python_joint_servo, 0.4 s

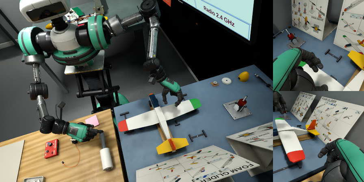R joints 56 2 -41 66 77 -66 -13, 522 151 152, -32 47 -83, 56 79 23, 39, tips 15 10 124, 15 84 125, 6 44 74, -10 41 65, -21 39 59. L joints 29 108 -38 113 59 -59 112, 437 547 181, 33 -10 -94, -26 -97 1, 36, tips 15 -21 125, 24 -72 126, 7 -72 126, -10 -40 66, -21 -39 59. Torso joints 311. Base. Camera 850 443 861, -60 -8 -79, 5 99 -14
right.servo_j([0.969, 0.034, -0.716, 1.159, 1.336, -1.144, -0.219])
right.gripper.move(0.039)
right.move_thumb(0.015, 0.010, 0.124)
right.move_index(0.015, 0.084, 0.125)
right.move_middle(0.006, 0.044, 0.074)
right.move_ring(-0.010, 0.041, 0.065)
right.move_little(-0.021, 0.039, 0.059)
left.servo_j([0.499, 1.889, -0.665, 1.972, 1.023, -1.026, 1.952])
left.gripper.move(0.036)
left.move_thumb(0.015, -0.021, 0.125)
left.move_index(0.024, -0.072, 0.126)
left.move_middle(0.007, -0.072, 0.126)
left.move_ring(-0.010, -0.040, 0.066)
left.move_little(-0.021, -0.039, 0.059)
torso.move(0.311)
base.move(0.000, 0.000, 0.000)

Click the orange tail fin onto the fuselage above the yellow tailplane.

right.servo_j([0.971, 0.033, -0.716, 1.156, 1.336, -1.144, -0.220])
right.move_middle(0.006, 0.043, 0.073)
left.servo_j([0.627, 2.202, -0.973, 2.107, 1.143, -0.626, 1.758])
left.gripper.move(0.037)
